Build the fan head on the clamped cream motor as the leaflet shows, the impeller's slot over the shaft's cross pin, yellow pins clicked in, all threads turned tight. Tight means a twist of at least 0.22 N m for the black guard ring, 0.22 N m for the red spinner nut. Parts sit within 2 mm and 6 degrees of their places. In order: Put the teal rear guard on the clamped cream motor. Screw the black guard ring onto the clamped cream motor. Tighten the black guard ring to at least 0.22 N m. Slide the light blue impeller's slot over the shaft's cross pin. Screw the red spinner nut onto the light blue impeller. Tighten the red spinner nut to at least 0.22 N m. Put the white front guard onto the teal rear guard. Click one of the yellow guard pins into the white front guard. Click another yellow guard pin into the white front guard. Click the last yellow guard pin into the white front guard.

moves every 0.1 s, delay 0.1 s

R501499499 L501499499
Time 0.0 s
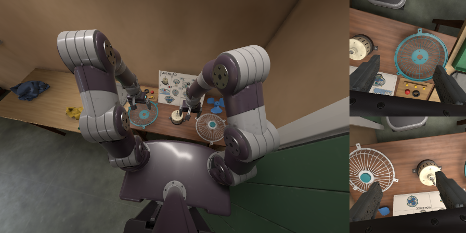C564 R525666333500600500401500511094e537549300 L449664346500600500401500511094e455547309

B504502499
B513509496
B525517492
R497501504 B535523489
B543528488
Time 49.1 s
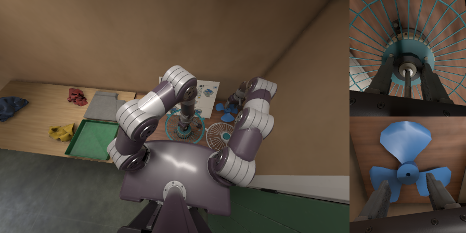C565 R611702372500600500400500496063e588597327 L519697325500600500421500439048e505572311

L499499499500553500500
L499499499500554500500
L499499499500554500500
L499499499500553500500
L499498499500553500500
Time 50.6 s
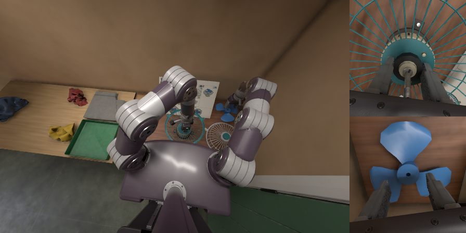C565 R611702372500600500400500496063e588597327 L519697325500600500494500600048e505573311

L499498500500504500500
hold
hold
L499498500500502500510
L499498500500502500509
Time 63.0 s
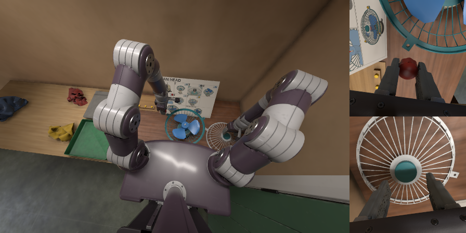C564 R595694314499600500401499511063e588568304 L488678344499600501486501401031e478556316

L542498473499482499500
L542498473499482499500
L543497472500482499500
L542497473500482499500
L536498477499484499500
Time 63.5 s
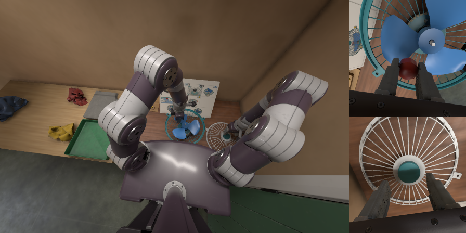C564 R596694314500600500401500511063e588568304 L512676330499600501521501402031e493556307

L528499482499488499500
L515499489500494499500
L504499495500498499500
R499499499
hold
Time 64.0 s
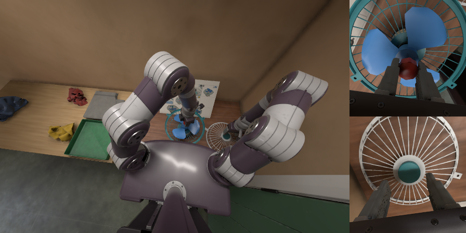C564 R596694314500600500401500511063e588568304 L520676326500600501532501405031e497556303

hold
hold
R498499499 L498500500
hold
R498498500
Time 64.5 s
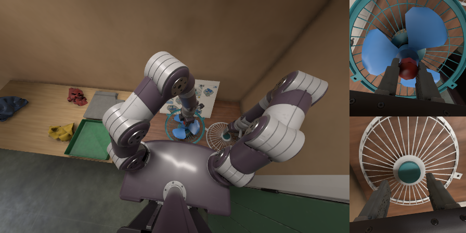C564 R596694314500600500401500511063e587568304 L520676326500600501532501405031e497556304

hold
R499499499
hold
L498501499
L498505499
L499508499
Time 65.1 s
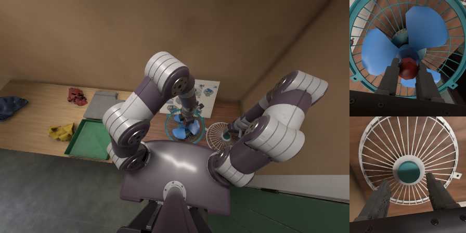C564 R596694314500600500401500511063e587568304 L520678326500600500532501405031e498557304

L499508500
L499507500
L499507499
L499508499
hold
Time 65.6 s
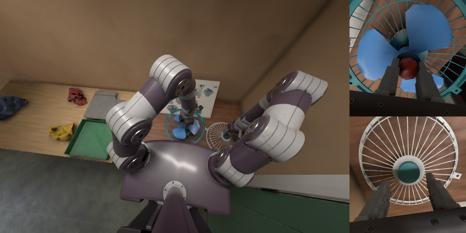C564 R596694314500600500401500511063e588568304 L520682326500600500532501405031e500560306

hold
L500501500500521500500
L500501500500543500500
L500501500500550500500
L500501499500551500500
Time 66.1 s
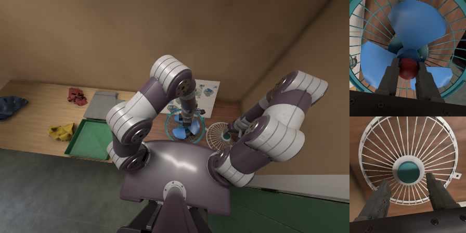C564 R596694314500600500401500511063e588568304 L520682326500600501481501402031e500560306

L500501499500551500500
L500501499499551500500
L500501499499551500500
L500501499500552500500
L500500499500552500500
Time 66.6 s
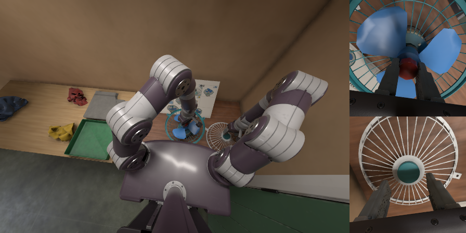C564 R596694314500600500401500511063e588568304 L520682326500600501408500461031e500560306

L499500499499551500500
L499500499500551500500
L499500499500551501500
L499500499500551501500
L499500499500551501500
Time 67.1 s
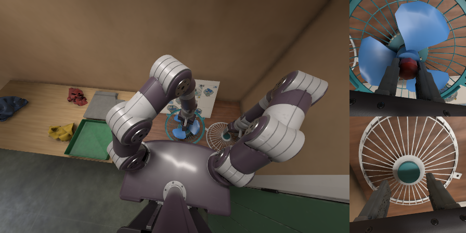C564 R596694314500600500401500511063e588568304 L520682326500600501417500555031e500560306

L499500499500550501500
L499500499500550501500
L499500499500551501500
L499500499500551500500
L499500499500550500500
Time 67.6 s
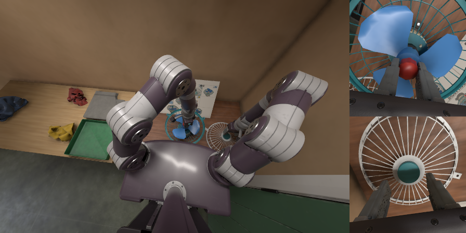C564 R596694314500600500401500511063e588568304 L520682326500600500499500600031e500560306

L499500500500550500500
L499500500500551500500
L499500500500551500500
L499500500500550500500
L499500500500550500500
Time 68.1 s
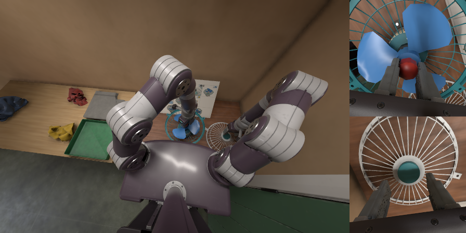C564 R596694314500600500401500511063e588568304 L520682326500600500582500557031e500560307

L499500500500551500500
L499500500500551500500
L499500500500550500500
L499500500500546500500
L499500500500529500500
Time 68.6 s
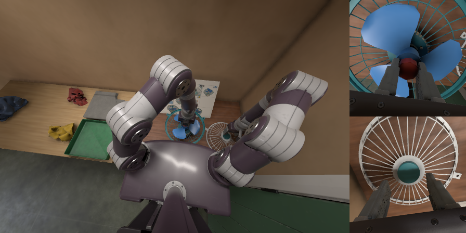C564 R596694314500600500401500511063e588568304 L520682326500600500594500466031e500560306

hold
hold
hold
L500500500500500500511
hold
L499500500
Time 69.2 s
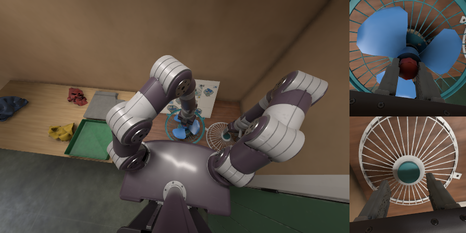C564 R596694314500600500401500511063e588568304 L520682326500600500590500457042e500560306

hold
L498499499500497500500
L498499499500493500500
L499500499500491500500
L499501499500491500500
